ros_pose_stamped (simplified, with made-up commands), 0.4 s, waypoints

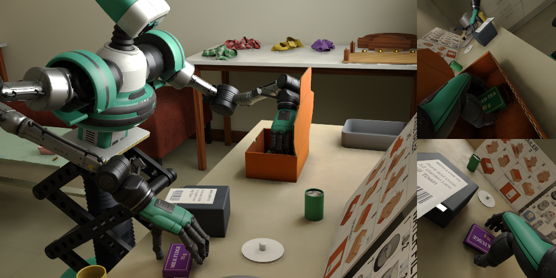R 475 -420 760, 5 1 -100, 95 30 5, 73, tips 15 3 124, 21 90 126, 4 91 126, -12 91 122, -27 92 108. L 529 124 775, -1 -5 -100, -10 99 -5, 49, tips 14 -11 124, 21 -75 126, 4 -75 125, -13 -76 121, -27 -88 110. Base. Camera 898 -1151 1311, -40 85 -34, 91 41 -6
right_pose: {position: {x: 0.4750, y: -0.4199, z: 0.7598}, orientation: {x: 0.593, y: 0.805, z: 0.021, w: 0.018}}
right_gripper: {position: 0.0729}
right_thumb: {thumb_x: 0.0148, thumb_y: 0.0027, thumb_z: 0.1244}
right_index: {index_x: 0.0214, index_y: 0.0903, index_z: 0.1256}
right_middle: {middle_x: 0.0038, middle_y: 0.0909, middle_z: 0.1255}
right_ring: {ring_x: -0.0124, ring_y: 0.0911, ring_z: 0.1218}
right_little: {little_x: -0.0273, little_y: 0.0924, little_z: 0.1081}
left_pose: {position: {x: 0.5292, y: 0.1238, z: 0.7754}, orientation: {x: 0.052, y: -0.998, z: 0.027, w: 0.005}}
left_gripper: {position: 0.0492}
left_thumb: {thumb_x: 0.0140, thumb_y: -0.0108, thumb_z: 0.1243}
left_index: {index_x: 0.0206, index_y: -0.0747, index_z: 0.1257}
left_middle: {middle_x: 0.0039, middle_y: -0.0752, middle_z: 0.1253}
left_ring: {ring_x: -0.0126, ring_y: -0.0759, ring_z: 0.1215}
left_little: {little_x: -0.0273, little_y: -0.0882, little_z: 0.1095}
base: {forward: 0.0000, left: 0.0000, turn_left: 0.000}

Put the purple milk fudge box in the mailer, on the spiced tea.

right_pose: {position: {x: 0.4744, y: -0.4204, z: 0.7566}, orientation: {x: 0.593, y: 0.805, z: 0.020, w: 0.019}}
right_gripper: {position: 0.0678}
right_thumb: {thumb_x: 0.0148, thumb_y: 0.0077, thumb_z: 0.1244}
right_index: {index_x: 0.0214, index_y: 0.0863, index_z: 0.1256}
right_middle: {middle_x: 0.0038, middle_y: 0.0859, middle_z: 0.1255}
right_ring: {ring_x: -0.0124, ring_y: 0.0871, ring_z: 0.1218}
right_little: {little_x: -0.0273, little_y: 0.0874, little_z: 0.1090}
left_pose: {position: {x: 0.5292, y: 0.1237, z: 0.7713}, orientation: {x: 0.052, y: -0.998, z: 0.027, w: 0.004}}
left_gripper: {position: 0.0341}
left_thumb: {thumb_x: 0.0149, thumb_y: -0.0228, thumb_z: 0.1233}
left_index: {index_x: 0.0206, index_y: -0.0687, index_z: 0.1247}
left_middle: {middle_x: 0.0039, middle_y: -0.0723, middle_z: 0.1243}
left_ring: {ring_x: -0.0121, ring_y: -0.0733, ring_z: 0.1213}
left_little: {little_x: -0.0274, little_y: -0.0893, little_z: 0.1095}
base: {forward: 0.0000, left: -0.0001, turn_left: 0.000}
